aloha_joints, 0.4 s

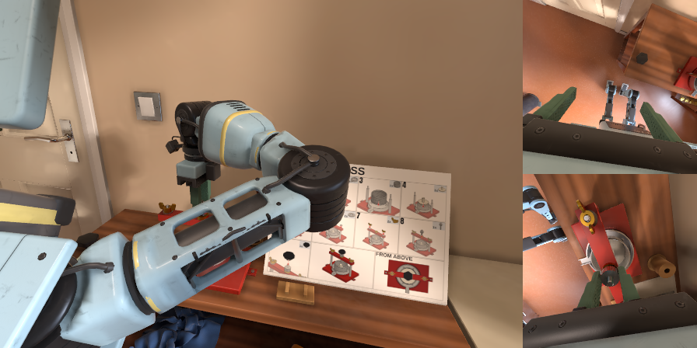R joints 156 60 -101 116 -69 98 157, 446 -289 173, 0 0 -100, 98 -20 0, 29. L joints 164 40 -79 102 131 -115 75, 388 191 351, 0 0 -100, 0 -100 0, 110. Torso joints 277. Base. Camera -105 -489 484, 93 10 -36, 12 -99 4
[2.868, 0.701, -1.387, 1.783, 2.278, -2.013, 1.301, 1.00, 2.728, 1.044, -1.758, 2.018, -1.200, 1.709, 2.746, 0.26, 0.277, 0.000, 0.000, 0.000]

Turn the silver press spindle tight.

[2.867, 0.701, -1.387, 1.784, 2.277, -2.012, 1.301, 1.00, 2.732, 1.044, -1.766, 2.015, -1.201, 1.706, 2.742, 0.40, 0.277, 0.000, 0.000, 0.000]
